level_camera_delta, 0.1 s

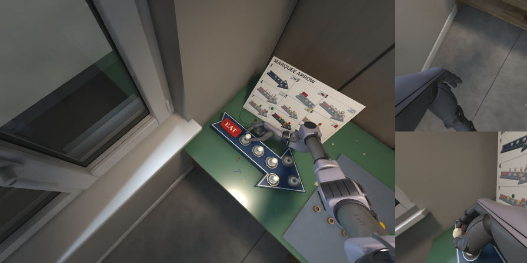R 242 820 299, -90 35 -25, -27 0 96, 18, tips 13 29 124, 22 62 125, 5 62 125, -12 43 56, -28 40 51. L -159 1073 -440, 30 61 -73, 20 -79 -58, 96, tips 15 12 123, 26 -105 124, 5 -106 125, -16 -106 122, -40 -102 103. Base. Camera 1733, 0 93 36, 100 0 0

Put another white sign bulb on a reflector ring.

R501506500503500498485t501512497i500494498m500493497r500500500l500499500 L500500500500500500500t500500500i500500500m500500500 B500500500
